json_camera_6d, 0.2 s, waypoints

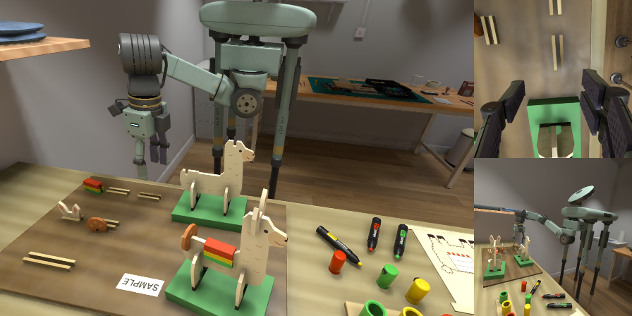R -204 16 574, -11 85 52, 24 -49 84, 62. Base. Camera 1251, 5 -86 -51
{"arm": {"position": [-0.204, 0.016, 0.574], "rotation": [-0.963, -0.219, 0.154, 0.245, -0.488, 0.838], "gripper": 0.062}, "base": [0.000, 0.000, 0.000]}

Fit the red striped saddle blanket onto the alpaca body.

{"arm": {"position": [-0.261, 0.019, 0.589], "rotation": [-0.936, -0.330, 0.122, 0.279, -0.484, 0.830], "gripper": 0.062}, "base": [0.000, 0.000, 0.000]}
